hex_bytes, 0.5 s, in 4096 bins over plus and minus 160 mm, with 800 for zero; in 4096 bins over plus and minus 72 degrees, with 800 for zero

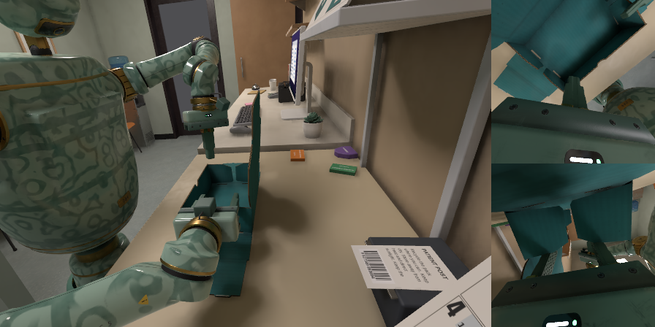R -84 287 445, 10 12 99, -100 2 10, 64. L -121 243 612, -1 99 -17, -87 -9 -48, 0. Base. Camera 364, -4 42 91, 100 9 0

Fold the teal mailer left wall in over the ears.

8008008008008008006824AB38483885F7D4516FFF800800800
